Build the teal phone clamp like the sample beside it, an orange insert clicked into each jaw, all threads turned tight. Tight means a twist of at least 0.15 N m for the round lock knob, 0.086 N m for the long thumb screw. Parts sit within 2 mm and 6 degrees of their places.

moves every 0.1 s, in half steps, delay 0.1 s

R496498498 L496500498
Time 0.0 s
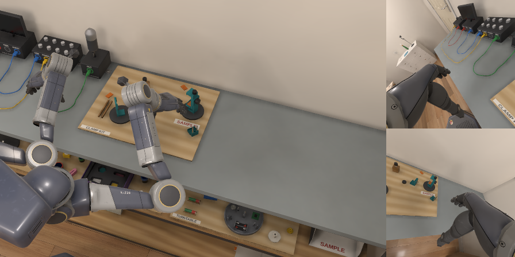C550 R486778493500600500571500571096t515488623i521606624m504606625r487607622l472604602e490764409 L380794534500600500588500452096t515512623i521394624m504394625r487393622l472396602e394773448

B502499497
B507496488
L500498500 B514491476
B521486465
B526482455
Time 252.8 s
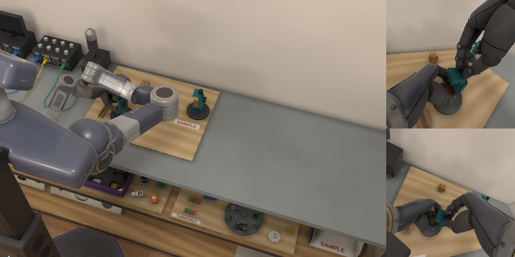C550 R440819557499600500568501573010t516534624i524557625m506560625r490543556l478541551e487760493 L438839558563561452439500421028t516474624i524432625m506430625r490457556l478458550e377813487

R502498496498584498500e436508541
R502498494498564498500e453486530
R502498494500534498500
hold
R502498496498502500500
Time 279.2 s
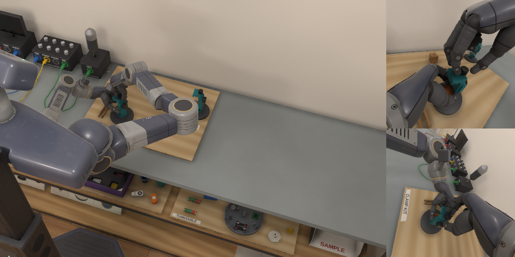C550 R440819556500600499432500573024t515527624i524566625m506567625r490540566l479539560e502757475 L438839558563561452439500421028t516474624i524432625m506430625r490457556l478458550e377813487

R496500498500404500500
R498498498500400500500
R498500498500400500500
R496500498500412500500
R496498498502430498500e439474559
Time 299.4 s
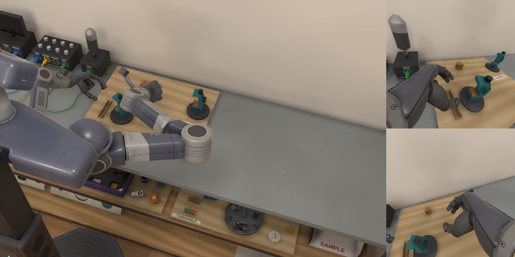C550 R466803547469578554584496554032t515524624i524570625m506570625r490540566l479539560e512754448 L416829570569568475461506408050t515486624i524421625m507420625r490460566l479461560e373816485

hold
hold
hold
hold
hold
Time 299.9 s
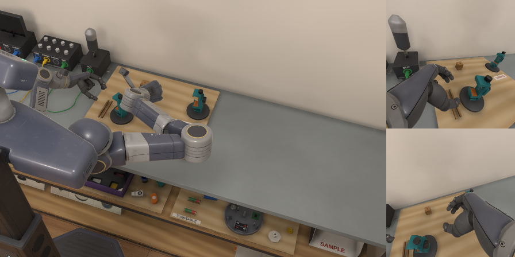C550 R466803547469578554584496554032t515524624i524570625m506570625r490540566l479539560e511754448 L416829570569568475461506408050t515486624i524421625m507420625r490460566l479461560e373816485

hold
hold
hold
hold
hold
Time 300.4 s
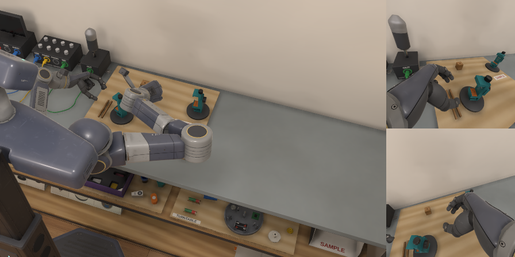C550 R466803547469578554584496554032t515524624i524570625m506570625r490540566l479539560e511754448 L416829570569568475461506408050t515486624i524421625m507420625r490460566l479461560e373816485

done
